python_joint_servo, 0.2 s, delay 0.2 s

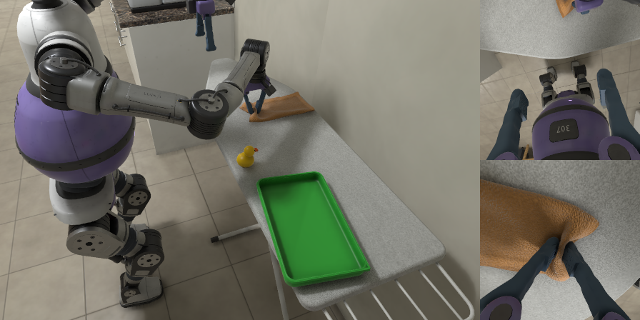R joints 73 23 -72 75 -108 96 -39, 574 -145 899, 0 0 -100, -100 3 0, 5. L joints 112 1 -87 77 -69 98 -102, 441 -60 1132, 0 0 -100, 0 -100 0, 100. Torso joints 229. Camera 176 -1045 1563, 26 69 -68, 93 -36 0
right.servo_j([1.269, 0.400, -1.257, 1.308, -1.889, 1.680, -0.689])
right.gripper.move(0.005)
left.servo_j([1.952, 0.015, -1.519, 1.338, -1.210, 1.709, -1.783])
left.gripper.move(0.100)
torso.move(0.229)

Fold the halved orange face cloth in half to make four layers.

right.servo_j([1.300, 0.389, -1.248, 1.286, -1.870, 1.706, -0.700])
right.gripper.move(0.006)
left.servo_j([1.952, 0.016, -1.519, 1.340, -1.210, 1.709, -1.782])
